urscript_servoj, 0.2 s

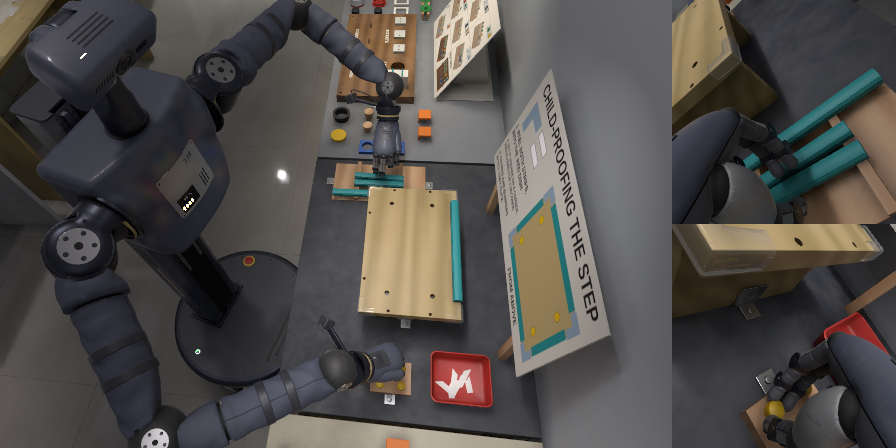R joints 60 40 -79 88 66 -44 3, 582 -122 29, 0 0 -100, 70 72 0, 10, tips 15 32 124, 23 58 125, 6 56 125, -10 43 56, -22 41 51. L joints 58 86 -84 99 125 -53 -82, 393 399 63, -1 0 -100, -27 96 0, 25, tips 15 -27 124, 23 -67 125, 6 -67 125, -10 -40 66, -22 -39 60. Torso joints 661. Base. Camera 646 -363 1035, -26 47 -85, 92 38 -7
servoj([1.0496, 0.6942, -1.3841, 1.5335, 1.1498, -0.7598, 0.0505]) # right
rq_move(229) # right
set_thumb([0.015, 0.032, 0.124]) # right
set_index([0.023, 0.058, 0.125]) # right
set_middle([0.006, 0.056, 0.125]) # right
set_ring([-0.010, 0.043, 0.056]) # right
set_little([-0.022, 0.041, 0.051]) # right
servoj([1.0113, 1.5086, -1.4647, 1.7333, 2.1762, -0.9168, -1.4320]) # left
rq_move(188) # left
set_thumb([0.015, -0.027, 0.124]) # left
set_index([0.023, -0.067, 0.125]) # left
set_middle([0.006, -0.067, 0.125]) # left
set_ring([-0.010, -0.040, 0.066]) # left
set_little([-0.022, -0.039, 0.060]) # left
set_torso([0.661])
set_base([0.000, 0.000, 0.0000])

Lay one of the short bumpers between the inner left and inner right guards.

servoj([1.0430, 0.6914, -1.3866, 1.5235, 1.1497, -0.7505, 0.0433]) # right
rq_move(254) # right
set_thumb([0.014, 0.044, 0.121]) # right
set_index([0.022, 0.053, 0.123]) # right
set_middle([0.006, 0.052, 0.123]) # right
set_ring([-0.010, 0.044, 0.056]) # right
servoj([1.0067, 1.5021, -1.4663, 1.7246, 2.1778, -0.9138, -1.4393]) # left
set_little([-0.021, -0.039, 0.060]) # left
set_base([0.000, 0.000, -0.0003])
